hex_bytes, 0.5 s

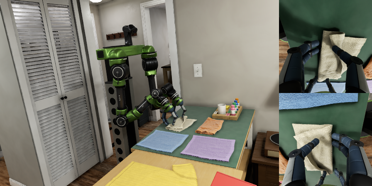R 154 579 1483, 6 100 -4, -80 7 60, 33, tips 0 -26 146, 12 25 147, -12 24 147. L 248 580 1619, 5 100 -4, 83 -7 -55, 34, tips 0 26 146, 12 -25 147, -12 -25 147. Base. Camera 1437, -3 22 98, 99 12 0

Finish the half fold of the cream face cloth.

7FE7C66F3800800800B498008008008008008008008008008068336F3800800800B3C800800800800800800800800800800800800
